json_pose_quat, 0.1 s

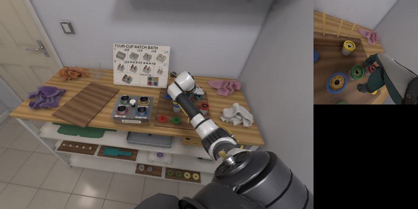R 429 -592 109, 0 0 -100, -1 -100 0, 67, tips 15 6 125, 24 88 126, 6 88 125, -10 40 66, -22 39 59. Base. Head -37 45. Camera 56 -55 695, 57 -43 -70, -60 -80 0
{"arm": {"position": [0.429, -0.592, 0.109], "rotation": [0.001, -1.000, 0.003, 0.000], "gripper": 0.067, "thumb": [0.015, 0.006, 0.125], "index": [0.024, 0.088, 0.126], "middle": [0.006, 0.088, 0.125], "ring": [-0.010, 0.040, 0.066], "little": [-0.022, 0.039, 0.059]}, "base": [0.000, 0.000, 0.000], "head": [-0.648, 0.779]}

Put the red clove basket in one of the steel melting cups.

{"arm": {"position": [0.394, -0.632, 0.105], "rotation": [0.002, -0.999, 0.040, 0.000], "gripper": 0.068, "thumb": [0.015, 0.005, 0.125]}}
